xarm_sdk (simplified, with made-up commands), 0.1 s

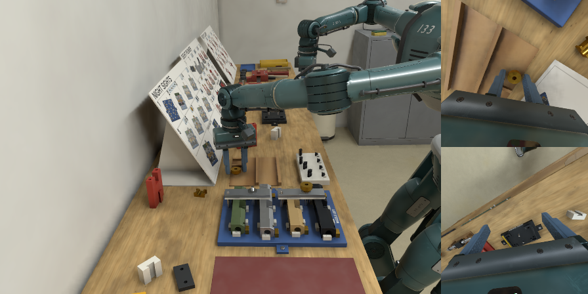R 390 -330 123, 0 0 -100, 15 99 0, 110. L 578 128 18, 0 1 -100, 92 38 0, 37. Base. Camera 387 1065 510, 22 -89 -41, -98 -21 -6
right.set_servo_cartesian([390.5, -330.4, 123.1, -179.8, 0.1, 171.6])
right.set_gripper_position(850)
left.set_servo_cartesian([577.6, 127.9, 17.8, -180.0, -0.3, 112.5])
left.set_gripper_position(287)
base.move(0.0, 0.0, 0.0)

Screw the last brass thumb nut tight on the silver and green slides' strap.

right.set_servo_cartesian([390.7, -330.4, 123.2, -179.8, 0.1, 171.6])
left.set_servo_cartesian([577.5, 127.9, 17.9, -180.0, -0.3, 112.6])
left.set_gripper_position(7)
base.move(0.0, 0.2, 0.0)
